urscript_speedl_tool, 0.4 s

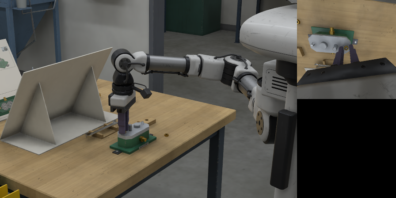R -78 610 1470, 0 100 0, -29 0 -96, 19. Base. Camera 683, 0 33 94, 100 0 0

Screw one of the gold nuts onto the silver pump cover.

speedl(in_tool([-0.001, 0.001, -0.001, 0.00, 0.01, 0.01]), a=5)
rq_move(255)
set_base([0.000, 0.000, 0.000])
